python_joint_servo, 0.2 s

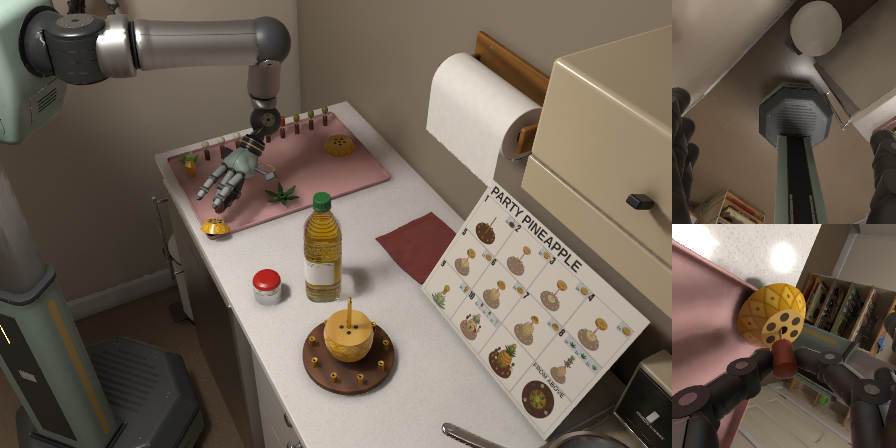R joints 87 57 -136 94 -76 34 -59, 224 -390 66, -74 23 -63, -65 -1 76, 12, tips 0 -16 144, 23 78 145, 0 14 146, -23 78 145. L joints 123 19 -124 92 -66 30 -110, 571 125 308, 0 0 -100, 0 -100 0, 126, tips 0 76 145, 23 -74 147, 0 -74 147, -23 -74 147. Torso joints 921. Base. Camera -814 -1051 1113, 69 24 -68, 33 -94 0
right.servo_j([1.512, 1.001, -2.375, 1.642, -1.328, 0.591, -1.029])
right.gripper.move(0.012)
right.move_thumb(0.000, -0.016, 0.144)
right.move_index(0.023, 0.078, 0.145)
right.move_middle(0.000, 0.014, 0.146)
right.move_ring(-0.023, 0.078, 0.145)
left.servo_j([2.141, 0.336, -2.168, 1.611, -1.160, 0.518, -1.920])
left.gripper.move(0.126)
left.move_thumb(0.000, 0.076, 0.145)
left.move_index(0.023, -0.074, 0.147)
left.move_middle(0.000, -0.074, 0.147)
left.move_ring(-0.023, -0.074, 0.147)
torso.move(0.921)
base.move(0.000, 0.000, 0.000)

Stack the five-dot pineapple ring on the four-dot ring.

right.servo_j([1.520, 1.019, -2.371, 1.664, -1.323, 0.574, -1.021])
right.gripper.move(0.000)
right.move_thumb(0.000, -0.006, 0.140)
right.move_middle(0.000, -0.006, 0.137)
left.servo_j([2.140, 0.335, -2.169, 1.609, -1.160, 0.518, -1.922])
